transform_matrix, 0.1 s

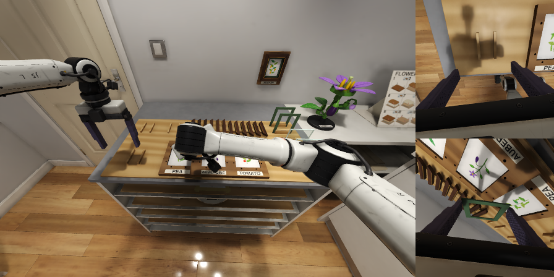R 541 59 112, 69 4 -73, -42 84 -35, 99. L 512 355 124, -10 -1 -99, 11 -99 0, 115. Base. Head 3 43. Camera 153 4 502, 73 3 -68, 4 -100 0
right matrix: -0.596 -0.418 0.686 0.541 -0.545 0.838 0.037 0.059 -0.590 -0.351 -0.727 0.112; gripper: 0.099
left matrix: 0.989 0.106 -0.101 0.512 0.106 -0.994 -0.014 0.355 -0.102 0.003 -0.995 0.124; gripper: 0.115
base: 0.000 0.000 0.000
head: 0.044 0.751

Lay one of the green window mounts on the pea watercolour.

right matrix: -0.702 -0.207 0.682 0.523 -0.241 0.969 0.047 0.103 -0.670 -0.131 -0.730 0.090; gripper: 0.090
left matrix: 0.989 0.107 -0.101 0.512 0.106 -0.994 -0.015 0.355 -0.102 0.004 -0.995 0.124
